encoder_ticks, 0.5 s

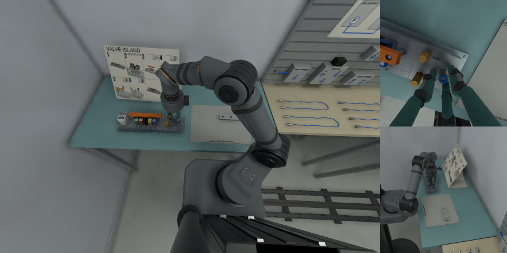R joints 45 -106 37 78 -21 76 155, 378 264 49, 0 0 -100, 90 -43 0, 28. Torso joints 683. Base. Camera 6 171 646, 49 2 -87, 4 -100 0
2556,845,2474,2937,1806,2914,3810,28,683,0,0,2048

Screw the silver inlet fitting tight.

2551,846,2305,2981,1745,2980,3607,56,683,0,0,2048
